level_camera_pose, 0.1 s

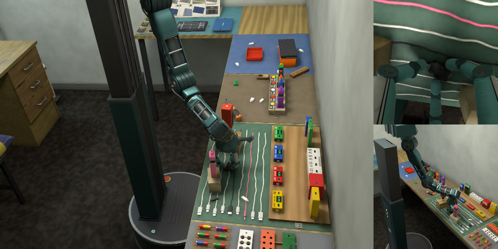R 60 1125 1177, 0 100 0, -49 0 -87, 38, tips 0 -26 153, 24 14 153, -24 14 152. Base. Camera 1148, -6 61 79, 99 10 0
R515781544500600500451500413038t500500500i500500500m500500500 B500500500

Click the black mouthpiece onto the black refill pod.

R515783544500600500451500413021t500507500i493496500m507496500
